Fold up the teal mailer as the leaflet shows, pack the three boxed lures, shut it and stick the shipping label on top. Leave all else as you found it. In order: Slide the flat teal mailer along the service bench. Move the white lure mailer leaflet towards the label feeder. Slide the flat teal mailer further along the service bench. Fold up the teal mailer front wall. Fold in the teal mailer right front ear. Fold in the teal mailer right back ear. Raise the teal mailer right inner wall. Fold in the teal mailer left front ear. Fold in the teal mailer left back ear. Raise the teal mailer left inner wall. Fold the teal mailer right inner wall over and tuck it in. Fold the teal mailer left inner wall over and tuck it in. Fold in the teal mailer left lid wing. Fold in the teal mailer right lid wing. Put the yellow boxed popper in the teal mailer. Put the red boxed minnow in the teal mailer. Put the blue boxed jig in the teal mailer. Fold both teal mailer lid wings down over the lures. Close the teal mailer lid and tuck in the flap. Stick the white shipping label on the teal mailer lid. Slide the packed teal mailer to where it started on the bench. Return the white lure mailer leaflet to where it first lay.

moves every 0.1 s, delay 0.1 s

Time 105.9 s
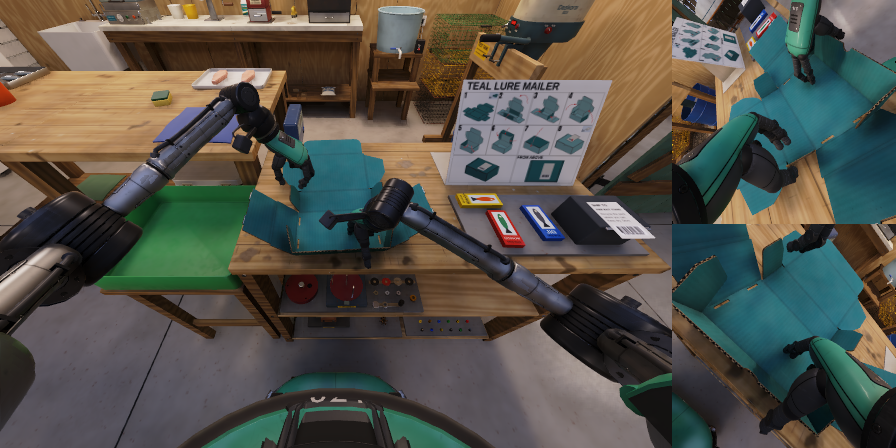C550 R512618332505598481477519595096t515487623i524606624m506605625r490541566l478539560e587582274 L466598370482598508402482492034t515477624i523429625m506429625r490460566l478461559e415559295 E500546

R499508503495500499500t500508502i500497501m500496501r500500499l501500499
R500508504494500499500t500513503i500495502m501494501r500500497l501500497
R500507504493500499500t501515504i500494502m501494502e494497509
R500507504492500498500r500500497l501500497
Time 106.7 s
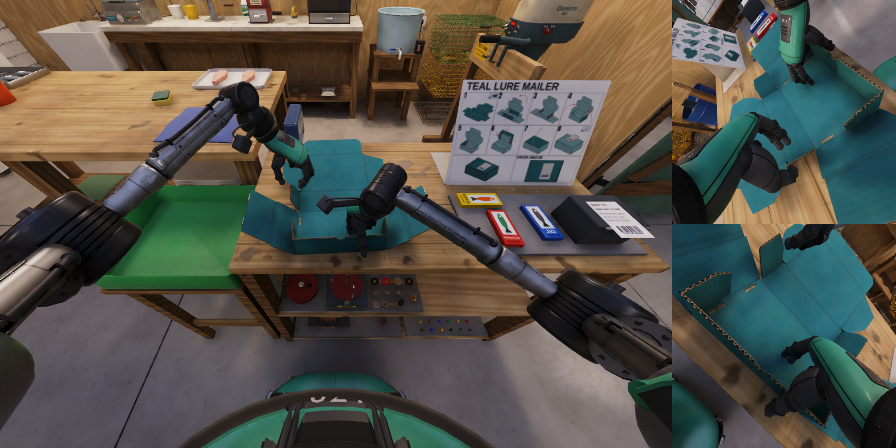C550 R511617336507596473477528593074t514506627i523596627m506593625r491540561l479539555e584581280 L466597370482598509402482492034t515477624i523429625m506429625r490460566l478461559e415559295 E500546

R500510503491500497500t501505499m500498500r500501497l500501498
R500510502491500497500i500497500m500498500l500501498
R501510501492500497500t500505499i500496500m500497500r500501498l500501498
R501510499493500497500t500506499i500495500m500496500
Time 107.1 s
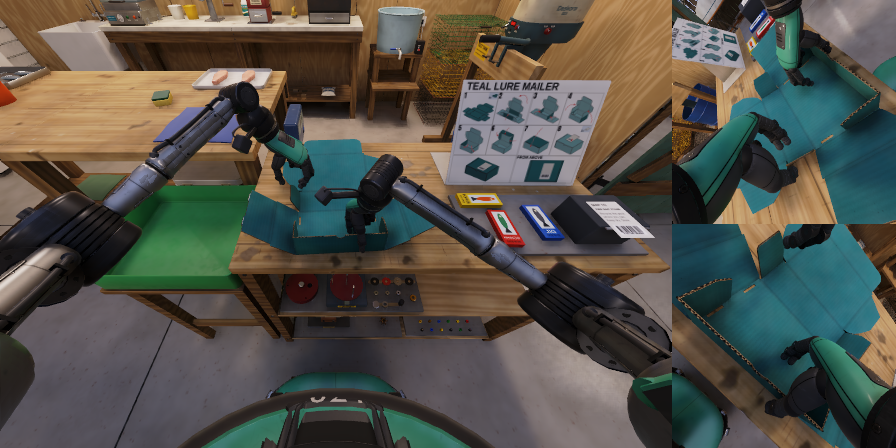C550 R511617337507594467478534592068t515508626i523592626m506590625r490541558l479540552e581580282 L466597370482598509402482492034t515477624i523429625m506429625r490460566l478461559e415559295 E500546

Rt500508500i500495500m500496500r499501499l500501499
Rt500509499i500493500m500495499
Rt500510499i500492500m500495499r500501499
L500510502500500501500t500498500
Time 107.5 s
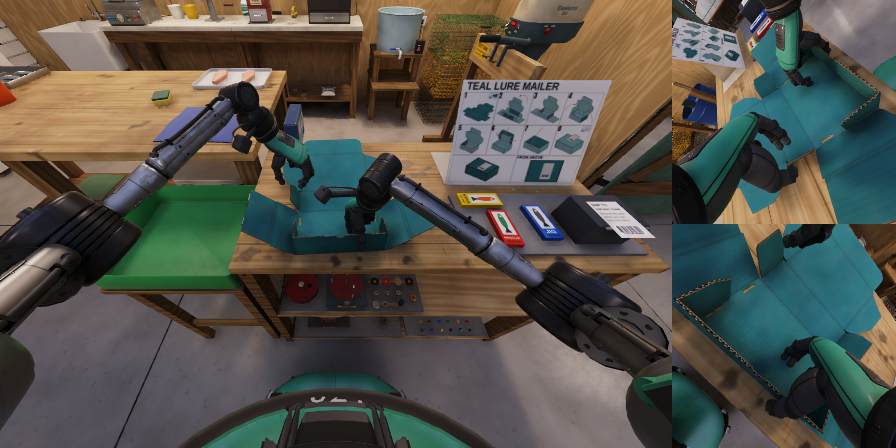C550 R511617337508594467478534591061t516511625i523591625m506584625r490542556l478541551e580580282 L466597370482598509402482492034t515477624i523429625m506429625r490460566l478461559e415559295 E500546

Rt499504500i500493500m500500501r500501499 L499528503501500502500t500492499i500503500m500503500r500500499l501499499
Rt499499500i500496500m500503500 L500537503502500502500t500495500i500505500m500505500r501500500l501500500
Rt499497500i500498500m500504500r500500501 L500533501503500501500r500500501
Rt499497500r500499502l501500501 L500521501504500500500i500501500m500501500r500500501l500500501
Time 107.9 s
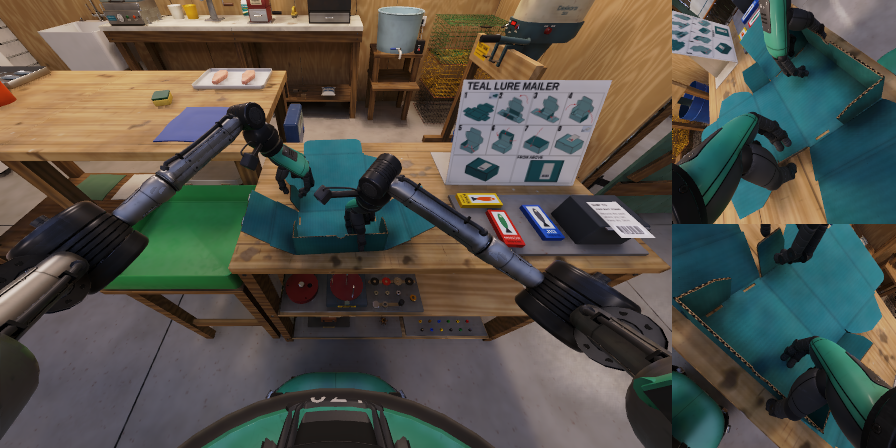C550 R511617337508594466478535591062t516509625i523589625m506585625r490543556l478541551e580580282 L466608371479597510402480491024t515472624i523433625m506432625r490460566l479461559e416562294 E500546

Rt499498500i501500501m500503500r500499503l501499502 L500513500t501490498i500504499m500504499r500500498l500499499
Rt500498500i501501501r500499503l501499503 L500507500t500499500i500501500m500501500r500500499l500499500
Rr500499503l500499503 Lt500493498i500504499m500504499r500500498l500500499
Rt500499500r500499503l500499503 Lt499504501i500500501m500500501r500500501l500501501
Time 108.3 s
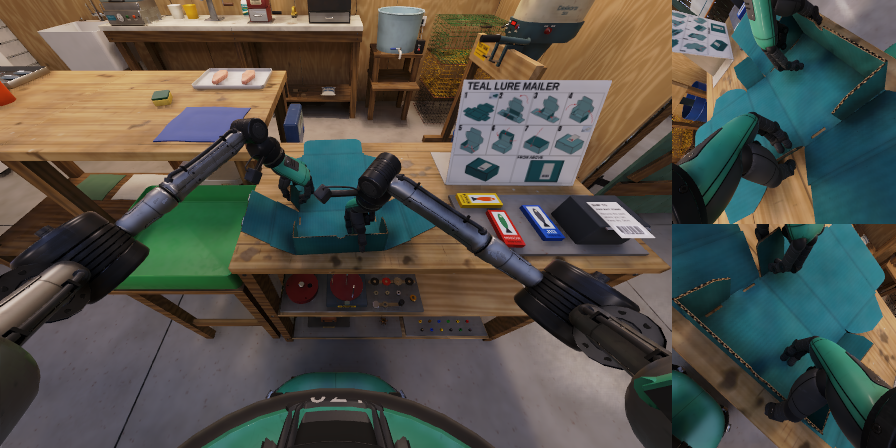C550 R511617337508594466479535591068t516505625i523588625m506588625r490541560l479540554e580580283 L466613371479597513402481491017t516467623i523436625m506436625r490460565l479460559e415565292 E500546

Ri500502500m500501500r500500503l500499503 Lt499501501i500501501m500501501
L500500501t500500501i500503500m500504500l500500501
Rt500503500i500499500m500498500r500500501 Lt500497501i500506500m500505500
Lt500496500i500506500m500505500
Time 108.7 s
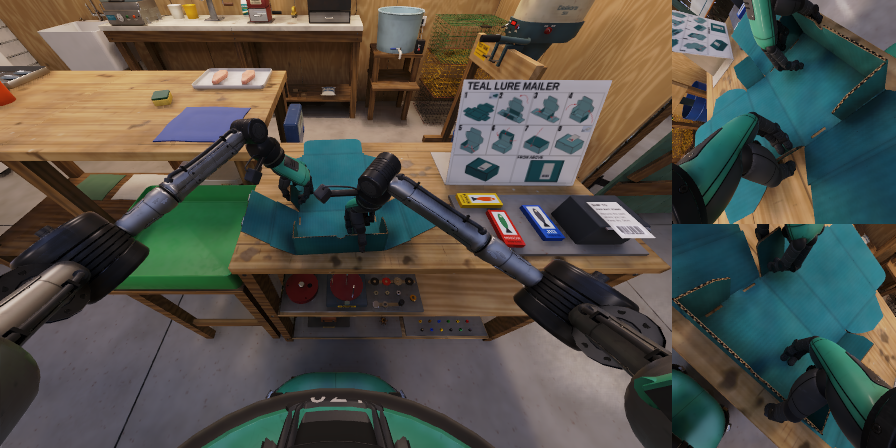C550 R511617337508593465479536591068t516505625i523588625m506588625r490541563l479539557e580580283 L466613371479597513402481491013t515467624i523439625m506440625r490460566l479461560e415565292 E500546

Lt500495500i500505500m500505500
Lt500495500i500506500m500505500
Lt500499499i500502499m500501499
Rt499501500 Lt501487495i499508497m499507496r500500498l500500499
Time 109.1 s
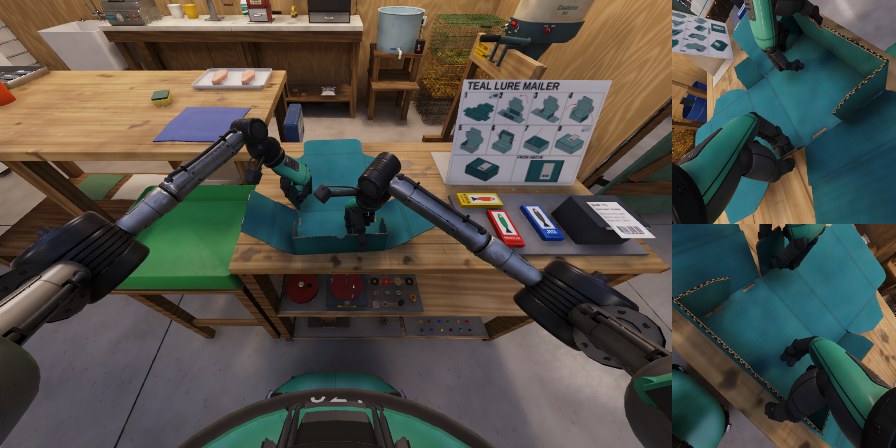C550 R511617337508593465478536591066t516506624i523588624m506586625r490541563l479539557e580580283 L466613371480597513402481491006t515463625i524443626m507443626r490460566l478461560e415565292 E500546

Ri500499501r500500501 Lt503475489i497514494m499513493r500500497l501500497
Rl500500501 Lt504469484i496518491m499517491r500500497
L499500500501500501500t504472485i496518491r500500497l501499497
L500499495507500501500i496519491m500517490r500500497
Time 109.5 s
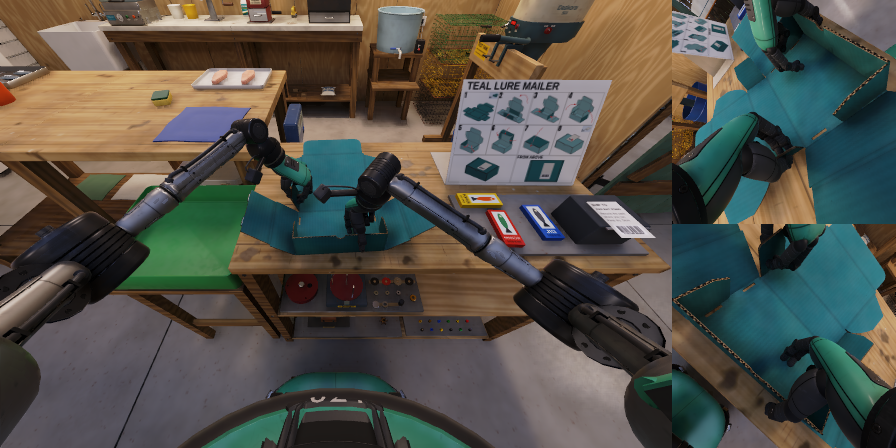C550 R511617337508593465478536591066t515506624i524588625m506586625r490541564l478539558e580580283 L466613370480597513402481491000t515458623i523445625m503444625r490460563l479461557e415566292 E500546

Rr500500501 L501498489514499501500r500500497l500500498
L503498484518499501500t503472485r500500497l500500498
Rt500501500 L504500482519500502500m501514493l500500498
L505503482518501502500m501513493r500499497l500499498
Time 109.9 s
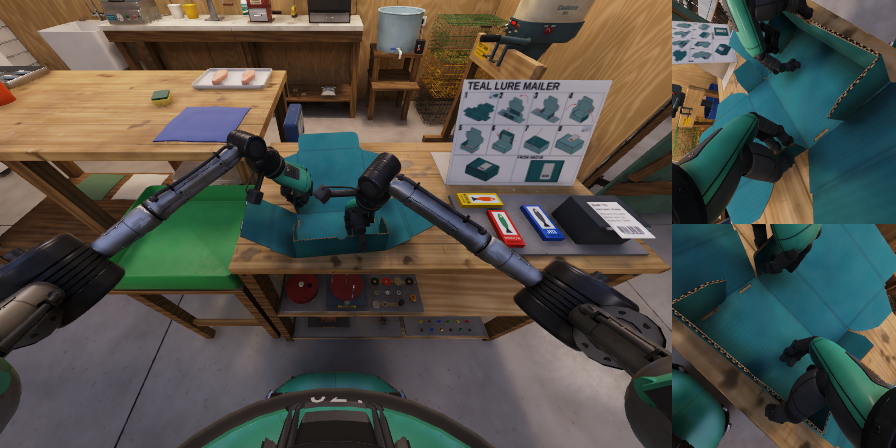C550 R511617337508593465478536591067t514504624i524586625m506586625r490541565l478539558e580580283 L467612367478592533403481486000t517459623i528446625m504447623r491460559l479460554e407569285 E500546

L504506482518501501500
L503509482518501501500m498511494l500499498e479507475
L502513481517501501500m497510494r499499499e482507475
L502518482516501501500
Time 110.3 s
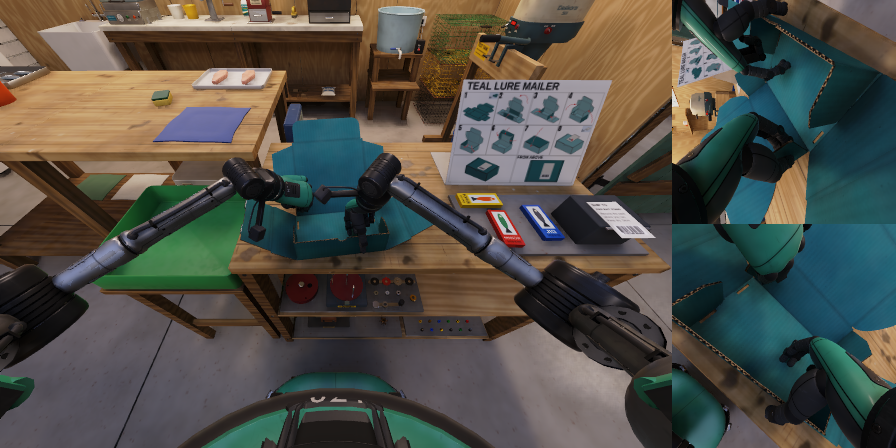C550 R511617337508593465478536591068t514503624i524585625m506586625r490541565l478539558e580580283 L468612362476578557403484482000t517460623i528447624m508448623r491459557l478459552e398572275 E500546

L502521484515501501500t503469484i492513494m497511494r499498499l500499499
L501523486510502500500
L500525489506505497500
Rl501500501 L498524494504508495500i497515493m501512494
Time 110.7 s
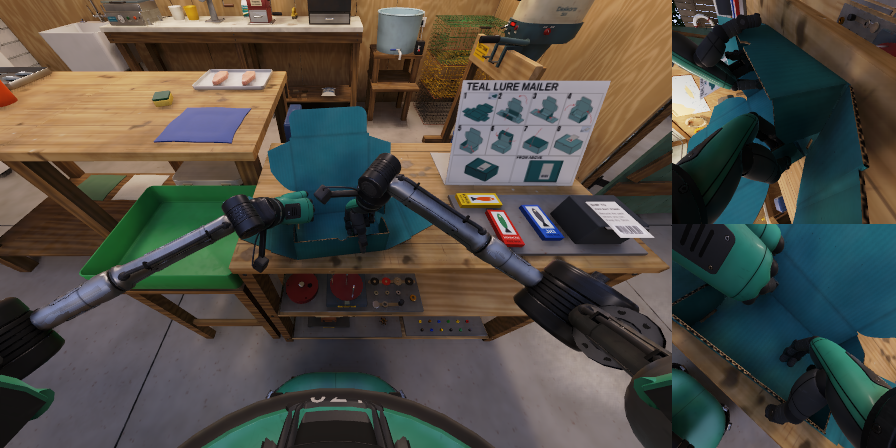C550 R511617338508593465478536591067t514504624i524586625m506586625r490541565l478539558e580580283 L469614358478564574402489481000t511459622i522446625m504448623r490457556l478458551e393576267 E500546

L497524497503509494500
L497522500501507495500
hold
hold
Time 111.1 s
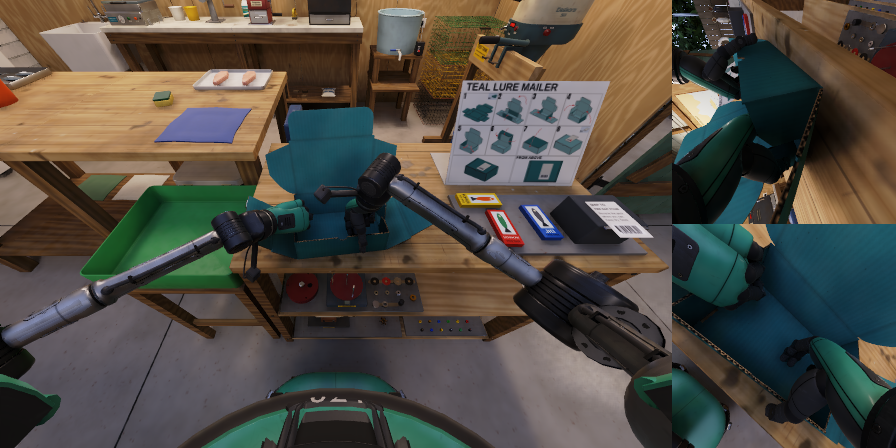C550 R511617338509593465478536591067t514505624i524587625m506586625r490541565l479539559e580580284 L469616356491558581400497491000t510460622i520447624m508448623r489456555l478458551e389575262 E500546

hold
L499518502495499501500
L499518501494497500500
L499517500493497500500
L499516499494497500500
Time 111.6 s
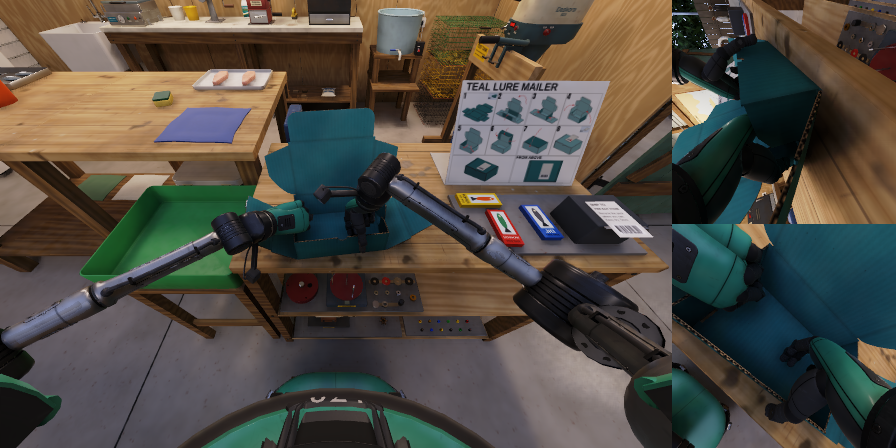C550 R511617338509593465478536591067t515505624i524586625m506586625r490541565l479539559e580580284 L469616356490559580401497489000t510459622i520447625m508448623r489457555l478458551e389575261 E500546

L499515499494497500500
L499514499494497500500
hold
L499512500
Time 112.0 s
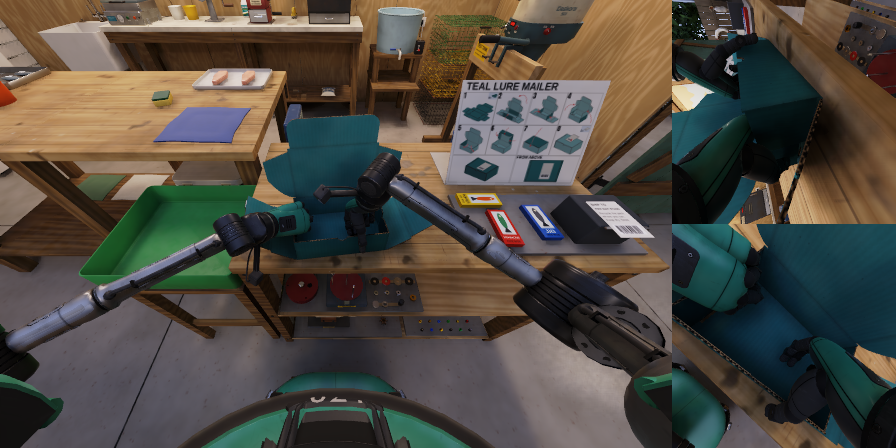C550 R511617337509593465478536591067t515504624i524586625m506586625r490541565l479539559e580580283 L469618354487563577401497485000t510459622i520447625m508448623r490457556l478458551e390576260 E500546

hold
L499511501
hold
hold
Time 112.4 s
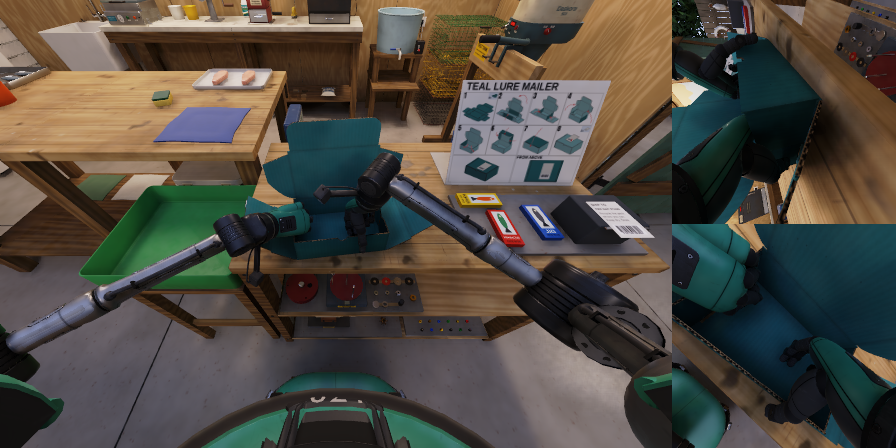C550 R511617337509593465478536591067t515504624i524586625m506586625r490541565l479539559e580580283 L469618354487563576401497485000t510459622i520447625m508448623r490457556l478458551e390576260 E500546

R506503493501496500500i500502500
R510498485506492501500m500501500
R509488484508493502500t500496500i500505500m500506500r500499501
R505477489508497502500t500488500i500511500m500514500
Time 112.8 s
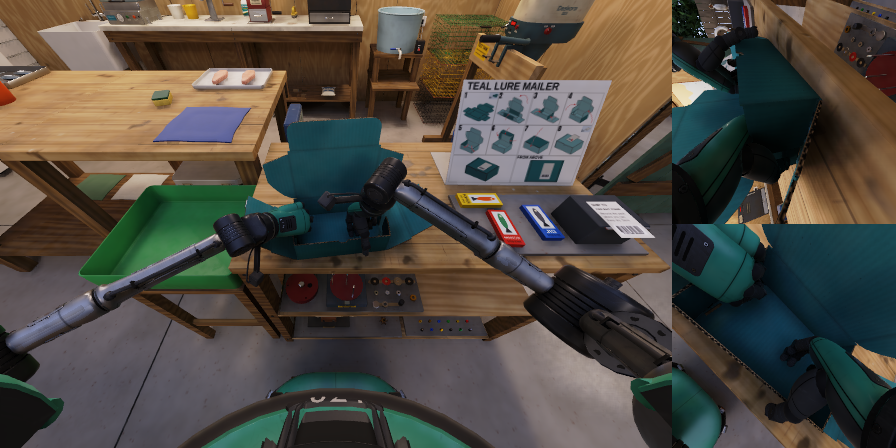C550 R513617334509595470473532591067t515505624i524588625m506586625r490541565l479539559e584580280 L469618353487563576401498485000t510459622i520447625m508448623r490457556l478458551e390576260 E500546

R502471494506500502500t500484499i500515500m500518501
R503470497504499502500t500500501i500499500m500494500
R515474502505494505500t500513500i500488500m500488500
R530479505506489508500t500513500i500489499m500490499
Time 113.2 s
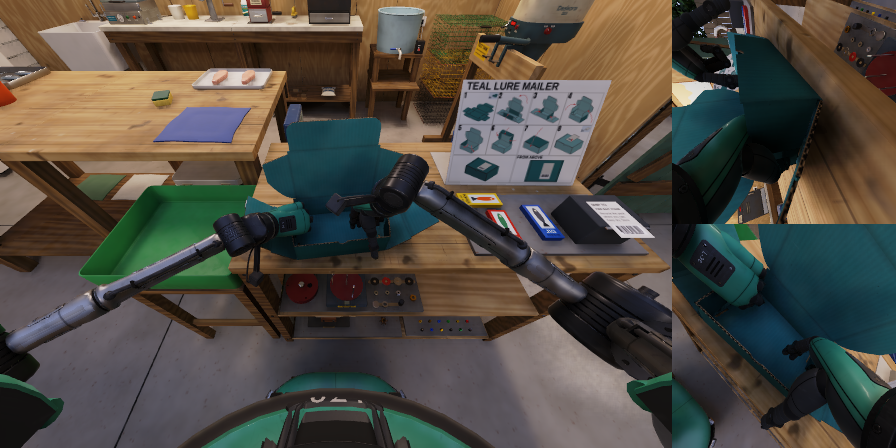C550 R515604331506598481468520593084t515496625i524596626m506594626r490540566l479539559e593577276 L469618353487563576401497485000t510459622i520447625m508448623r490457556l478458551e390576260 E500546

R538484506506486510500t500508499i500491500m500493500
R539486506507486511500t500509500i500489500m500489500
R537487507507486511500t500512500i500488500m500488500
R535488508507486511500t500504500i500499500m500499500
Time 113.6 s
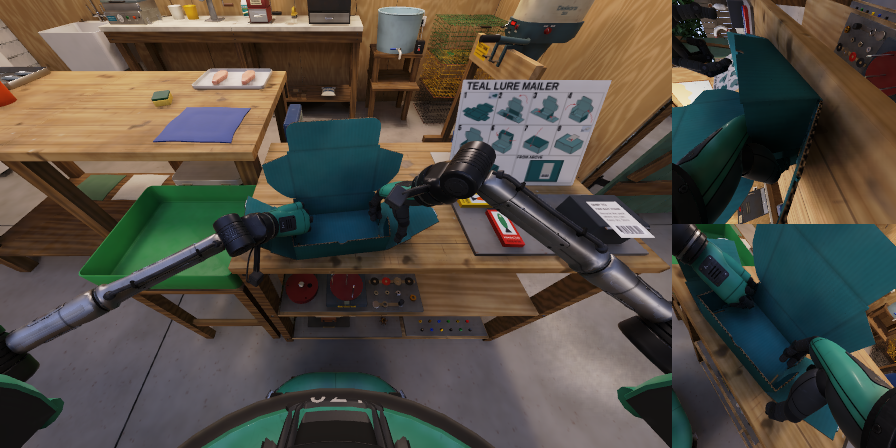C550 R530597333494600492449504586056t515510625i524581626m506581625r490540566l479539559e609569262 L469618353486563576401497485000t510459622i520447625m508448623r490457556l478458551e389576260 E500546

R534491509507486511500t500508499i500498499m500498499r500501499l500500499
R533493509507486511500t500501500i500497500m500497500r500500501l500500501
R532495509507486510500t500503500r500500501l500500501
R531496510507487510500t500504500m500498500r499500500l500500501
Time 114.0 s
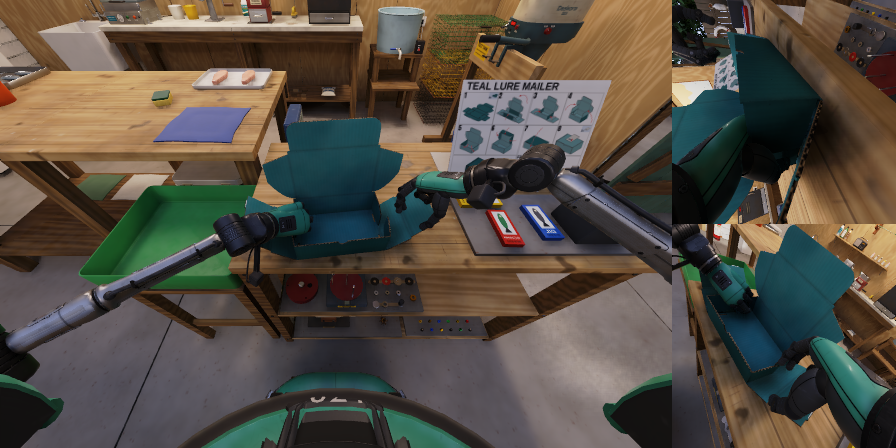C550 R543593336480598500433486573044t515517624i524576625m506577625r490540566l479539559e618561251 L469618353487563576401497485000t510459622i520447625m508448623r490457556l478458551e390576260 E500546

R530498511507486511500t500501500m500499500
R528500511507486511500t500503500i500498500m500498500
R526502511508486511500t500499500i500499500m500499500
R524504511508486510500i500501500r501500500
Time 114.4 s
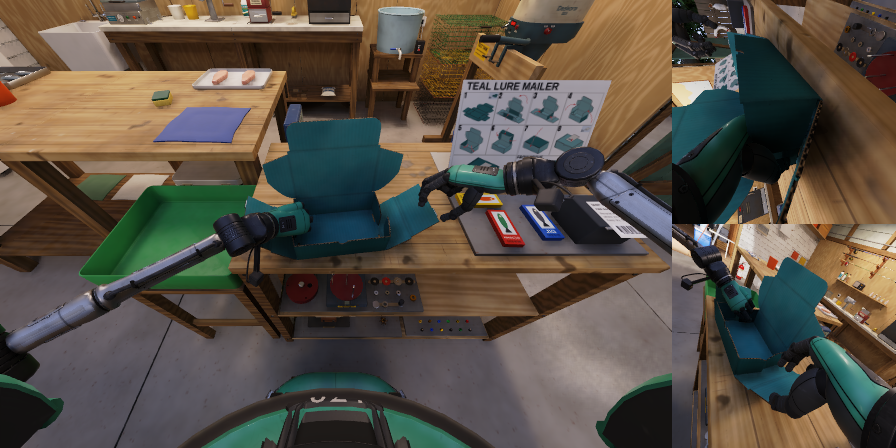C550 R554592340466594504425470559040t515519624i524575625m506575625r490540566l479539560e619562248 L469618353487564576401497485000t510459622i520447625m508448623r490457556l478458551e390576260 E500546

R523507512507486510500i500501500m500501500
R522508513507486510500
R520510514508485510500
R518512514508485509500
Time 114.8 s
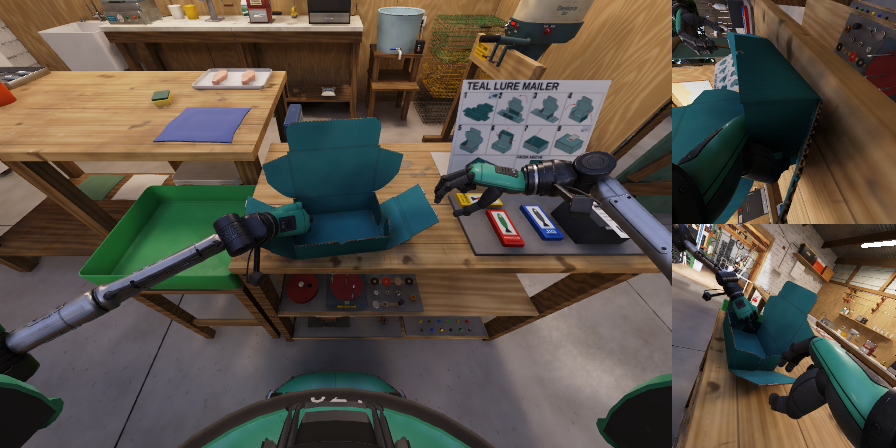C550 R563593344451587506421452539041t515519624i524575625m506575625r490540566l479539560e613570253 L469618353486563576401497485000t510459622i520447625m508448623r490457556l478458551e390576260 E500546

R516515515507486509500
R514517516507487510500
R509518516506488509500
R505519515506490507500
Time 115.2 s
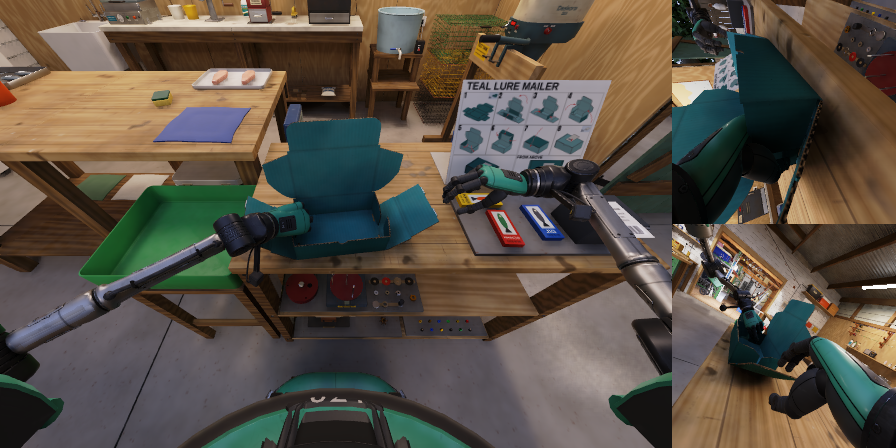C550 R570598349437577505424437516042t515519624i524575625m506575625r491540566l479539560e603574267 L469618353486563576401497485000t510459622i520447625m508448623r490457556l478458551e390576260 E500546

R502519513505491505500
R495517507
R488514502500498500500
R491510500
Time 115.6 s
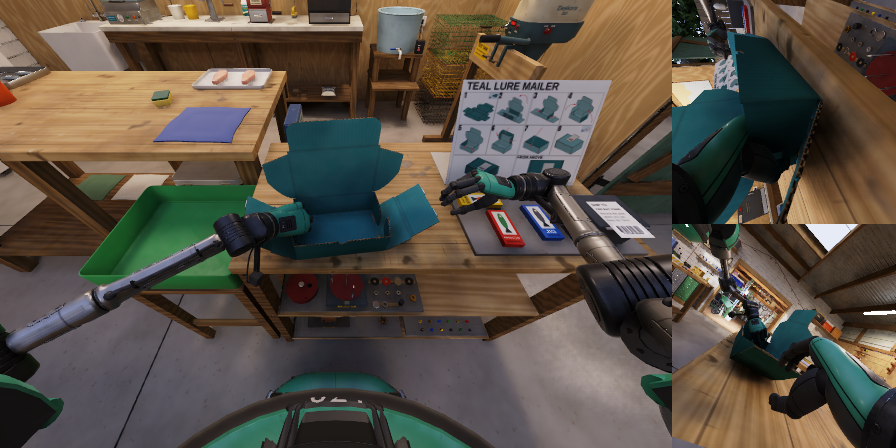C550 R570606353429571502430429502042t515519624i524575625m506575625r491540566l479539560e593571281 L469618353487564576401497485000t510459622i520447625m508448623r490457556l478458551e390576260 E500546

hold
hold
hold
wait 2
R501501502
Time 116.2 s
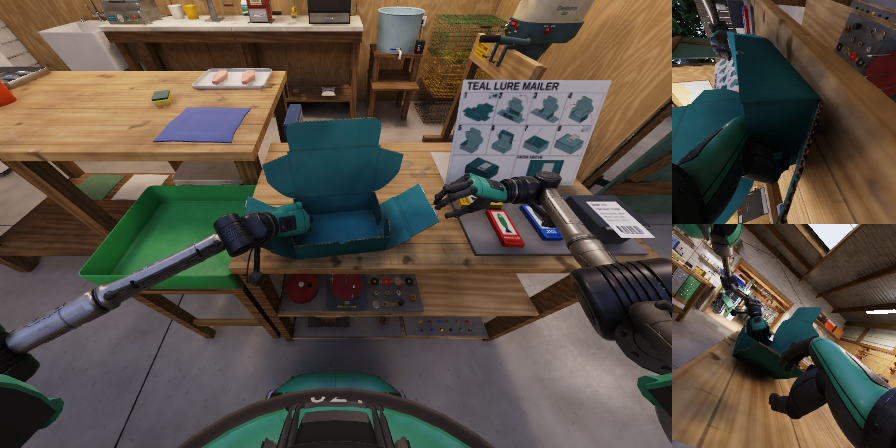C550 R568607353429571501429429502042t515519624i524575625m506575625r491540566l479539560e593572281 L469618353486564576401497485000t510459622i520447625m508448623r490457556l478458551e390576260 E500546

hold
R500501502
hold
hold
R488502500
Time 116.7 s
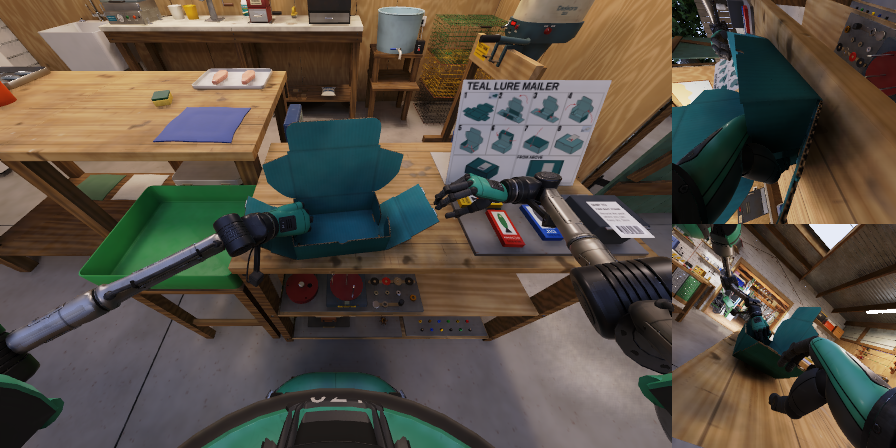C550 R568607353430571501429430502042t515519624i524575625m506575625r491540566l479539560e593571281 L469618353486564576401497485000t510459622i520447625m508448623r490457556l478458551e390576260 E500546

R476501499500498501500
R464493499499492502500
R458482501499486503500e485497513
R453485499499488503500e487502509
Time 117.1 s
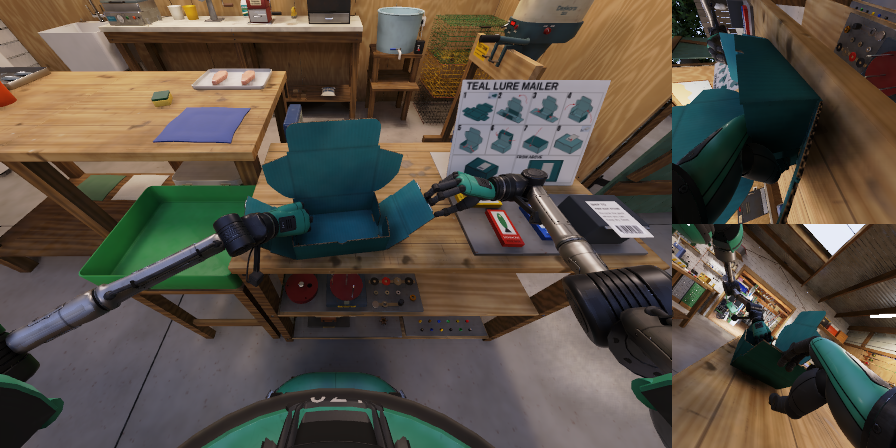C550 R558604352428569497431427497042t515519624i524575625m506577625r491540566l479539560e591574280 L468618354486564576401497485000t510459622i520447625m508448623r490457556l478458551e389576260 E500546

R454491498499494503500e491510498
R459494497499498504500m500499500e493514493
R463498497500499504500
R467501500500500501500m500500501
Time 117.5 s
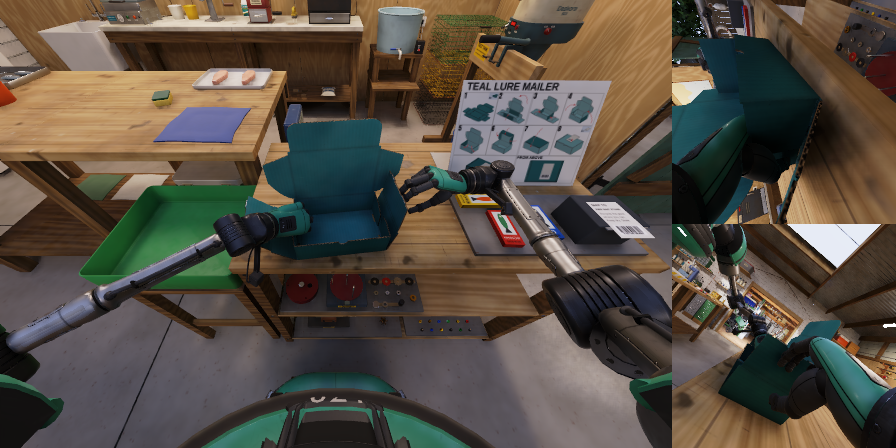C550 R540600350425565489435424492041t515519624i524575625m506575625r491540566l479539560e587577281 L469618353487564576401497485000t510459622i520447625m508448623r490457556l478458551e390576260 E500546

R472501502500501497500
R476504502501500493500
R479508500501500489500m500501500
R483509500502500485500i500502500
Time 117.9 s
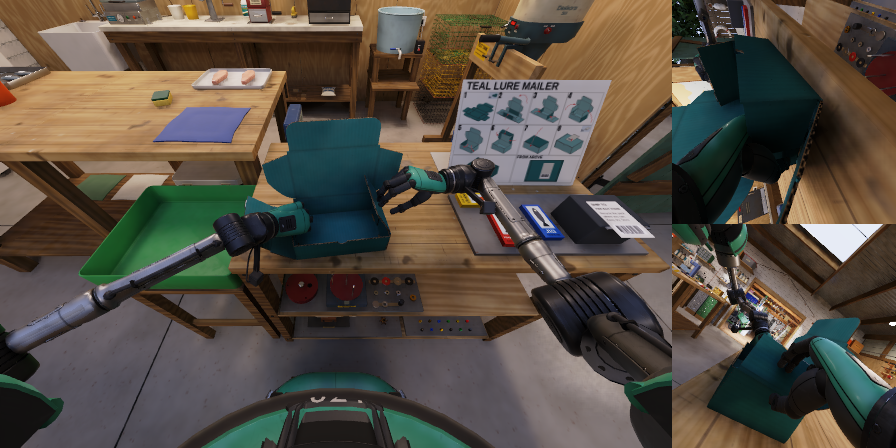C550 R529601350429570490431429491040t515519624i524574625m506573625r491540566l479539560e584580280 L469618354486564576401497485000t510459622i520447625m508448623r490457556l478458551e390576260 E500546

R487508501502500483500i500503500m500503500
R490507501502500481500i500501500
R492507501502500481500m501504501
R494506501502500481500i500499500
